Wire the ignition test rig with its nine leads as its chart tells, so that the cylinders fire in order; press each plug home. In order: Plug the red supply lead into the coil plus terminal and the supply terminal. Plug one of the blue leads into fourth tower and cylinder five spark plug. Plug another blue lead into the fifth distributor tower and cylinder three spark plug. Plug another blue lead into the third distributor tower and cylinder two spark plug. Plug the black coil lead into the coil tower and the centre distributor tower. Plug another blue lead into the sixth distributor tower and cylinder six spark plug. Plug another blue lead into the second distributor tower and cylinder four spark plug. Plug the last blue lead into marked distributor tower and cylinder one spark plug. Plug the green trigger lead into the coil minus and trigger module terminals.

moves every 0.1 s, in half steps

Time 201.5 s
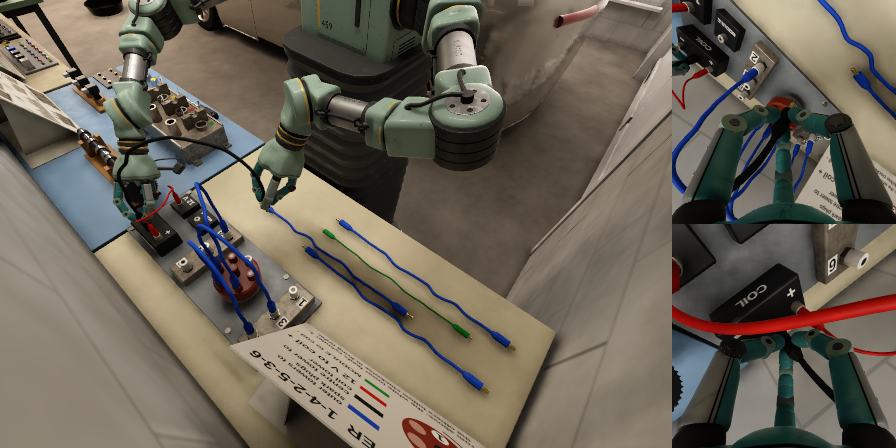C554 R386650366496581441487441420010t500492643i513511646m488510646e394576466 L465629362459589478578546542011t500514646i511493646m488492647e547563338

R503524504 Lt498487493
Lt498487493
Lt498487493
Lt498487493
R503524504 Lt498487493
Lt498487493
R503520504 Lt498487493
R503512504 Lt498487493
R503504504 Lt498487493
R503496504 Lt498487493
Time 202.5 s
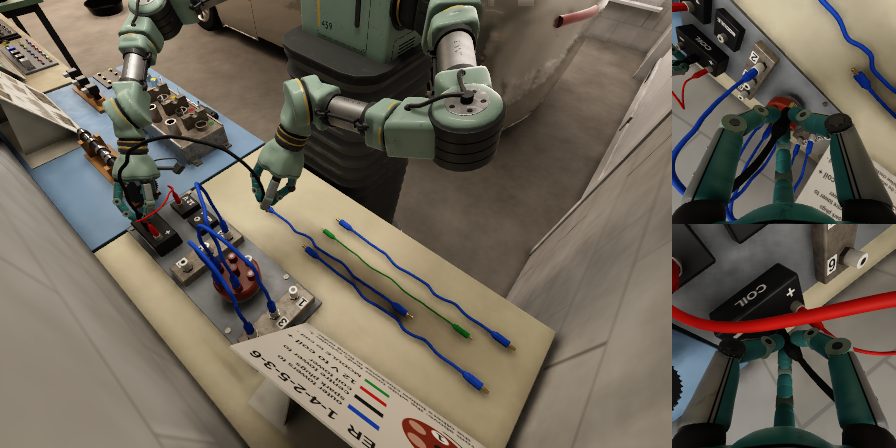C554 R386649366496581442487442420010t500492643i514509646m488508645e393576466 L465630362459589478578546542011t500514646i511493646m488492647e547563338

R503492504 Lt498487493
R503492504 Lt498487493
R503496504 Lt498487493
R503502504t500518488i470484478m527485479 Lt498487493
R503504504t500511494i482491490m516491490 Lt498487493
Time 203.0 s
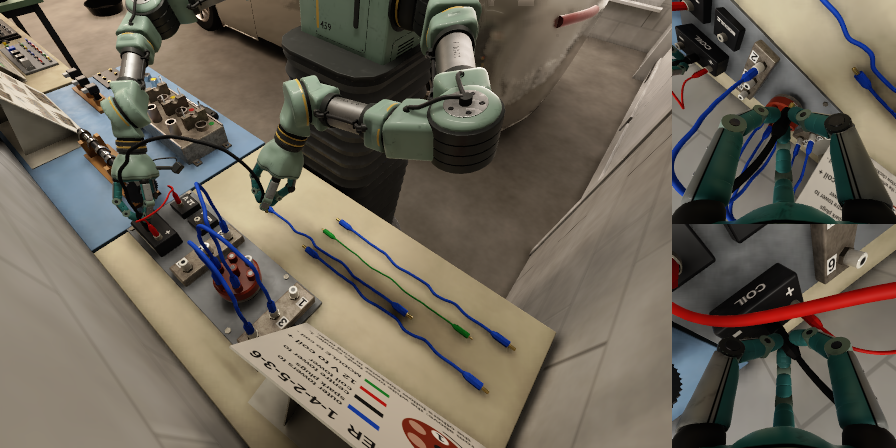C554 R386649366497582442487443419010t500490643i514508645m488506645e393575466 L465630362459589478578546542011t500514646i511493646m488492647e547563338

Rt500501499i498499499m502499499 Lt498487493
R503504504t500499500i501500500m499500500 Lt498487493
Rt500497500i502500500m498501500 Lt498487493
Rt500497500i502500499 Lt498487493i478504488
Lt498487493
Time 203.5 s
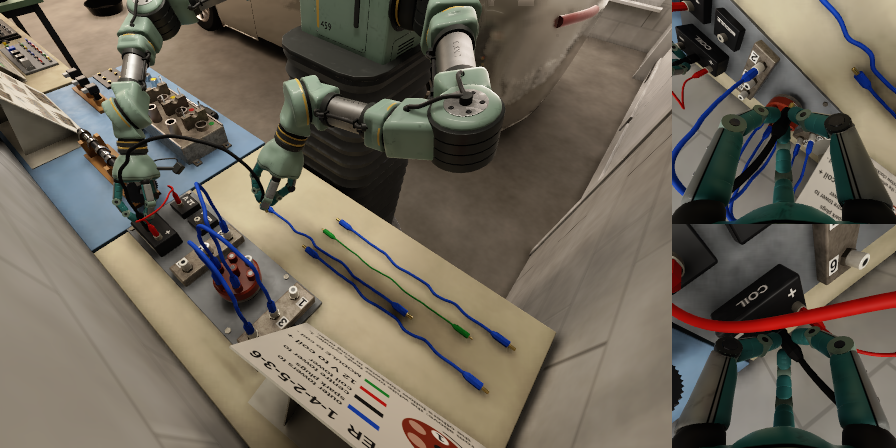C554 R386650366497582443487443419016t500488643i517509646m486508646e393575466 L465630362459589478578546542011t500514646i511493646m488492647e547563338

Rm499500500 Lt498487493
Lt498487493m526516481
R503488506i499500500 Lt498487493
R503474511t500498501i499500501m499501500 Lt498487493
R503458520t500496502i500500501m498501500 L500498496500496500500t498487493
